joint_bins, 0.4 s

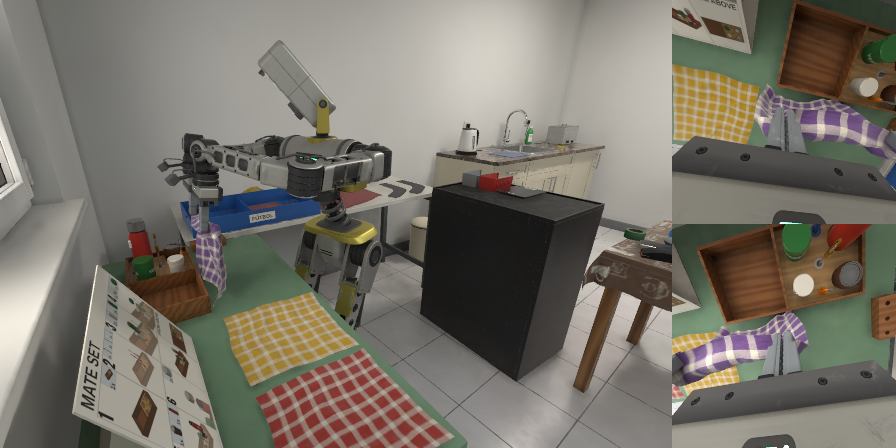R joints 78 56 -64 119 -98 105 79, 408 -239 267, 16 -6 -99, -34 -94 0, 2. L joints 90 1 -80 77 80 -95 56, 467 -77 267, 16 -6 -99, -34 -94 0, 2. Torso joints 424. Base. Camera 902 746 592, -73 -58 -35, -62 78 -1

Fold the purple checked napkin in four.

142 130 120 126 135 126 127 0 133 126 131 122 131 124 125 0 127 128 128 128
